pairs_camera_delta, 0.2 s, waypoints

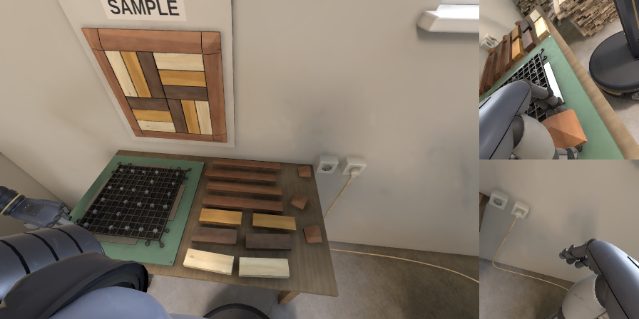R 464 129 249, 0 68 73, 41 -67 62, 96, tips 15 -12 123, 21 106 124, 4 106 125, -13 107 122, -28 104 102. L -547 225 605, 5 68 73, -99 -4 11, 45, tips 15 -13 125, 24 -73 125, 6 -73 125, -10 -42 57, -22 -42 52. Base. Head 24 47. Camera 655, 0 -68 -73

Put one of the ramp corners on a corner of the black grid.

R: position x=+0 y=+0 z=+0 | L: position x=-27 y=+8 z=-5 rotation rx=-0.5 ry=+0.0 rz=+0.0 grip=-15 thumb thumb_x=+0 thumb_y=-9 thumb_z=-1 index index_x=+0 index_y=+4 index_z=-1 middle middle_x=+0 middle_y=+4 middle_z=-1 ring ring_x=+0 ring_y=+0 ring_z=+0 little little_x=+1 little_y=+1 little_z=+1 | base forward=+0 left=+0 turn_left=+0.0
